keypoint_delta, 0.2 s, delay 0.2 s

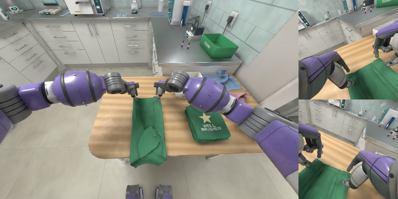R 48 458 391, -24 97 -7, -5 6 100, 15, tips 15 26 124, 15 67 125, 7 43 74, -10 40 66. L -78 458 385, 25 97 -5, 4 -7 -100, 14, tips 15 -26 125, 15 -68 126, 7 -44 74, -10 -40 66. Base. Head 0 52. Camera 1311, 0 78 62, 100 0 0

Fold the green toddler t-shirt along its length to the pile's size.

R499503510501500498500500507t500500500i499501500m500500500r500500500 L499503510500500498500500507t500500500i500500500m500500500r500501500
